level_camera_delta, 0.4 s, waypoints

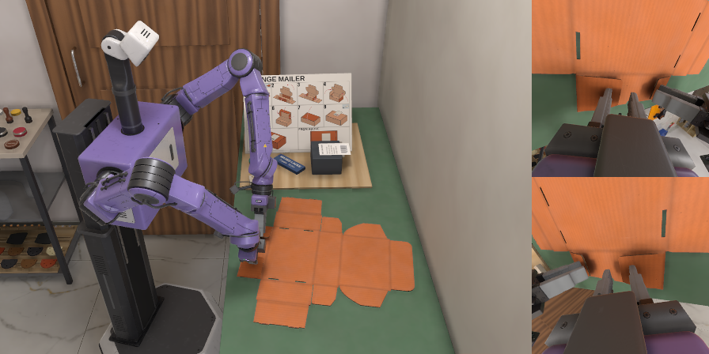R -73 1163 1149, 7 89 46, -14 47 -87, 32. L -55 1163 1254, -7 89 -46, -14 -47 -87, 31. Base. Camera 2000, -2 60 80, 100 3 0

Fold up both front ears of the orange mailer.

R499482495496500501499 L501482505504500499499 B500500500
